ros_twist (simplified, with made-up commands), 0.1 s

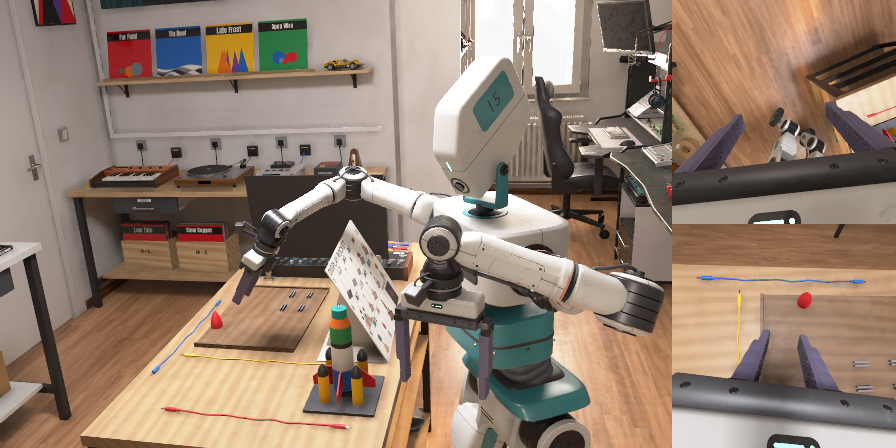R 597 -429 149, 39 -33 -86, -63 -78 1, 45. L 365 393 283, 0 0 -100, 70 -71 0, 128. Base. Camera 780 1282 890, -25 -92 -31, -96 29 -7

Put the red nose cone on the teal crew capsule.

right_twist: {linear: {x: 0.028, y: -0.054, z: -0.032}, angular: {x: 0.00, y: 0.00, z: 0.00}}
right_gripper: {position: 0.045}
left_twist: {linear: {x: 0.000, y: 0.000, z: 0.000}, angular: {x: 0.00, y: 0.00, z: 0.00}}
left_gripper: {position: 0.128}
cmd_vel: {linear: {x: 0.000, y: 0.000}, angular: {z: 0.00}}
